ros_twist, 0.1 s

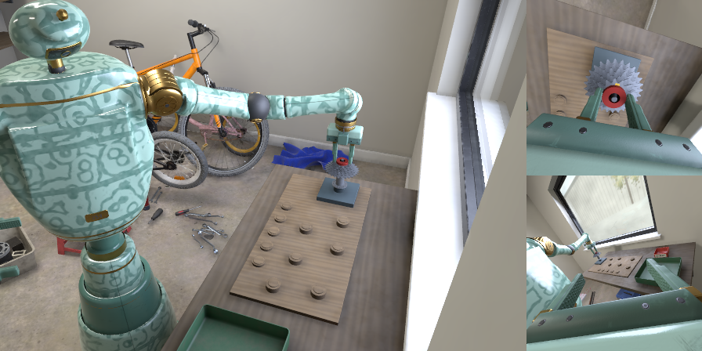R 401 -154 351, 7 99 -7, 98 -9 -19, 110. L 155 796 161, 3 2 -100, 69 72 3, 41. Base. Camera 1153 25 919, -75 36 -56, 43 90 0

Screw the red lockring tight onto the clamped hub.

right_twist: {linear: {x: 0.000, y: 0.000, z: 0.000}, angular: {x: 0.00, y: 0.00, z: 0.00}}
right_gripper: {position: 0.110}
left_twist: {linear: {x: 0.000, y: -0.001, z: 0.004}, angular: {x: 0.00, y: 0.00, z: -0.86}}
left_gripper: {position: 0.028}
cmd_vel: {linear: {x: 0.000, y: 0.000}, angular: {z: 0.00}}
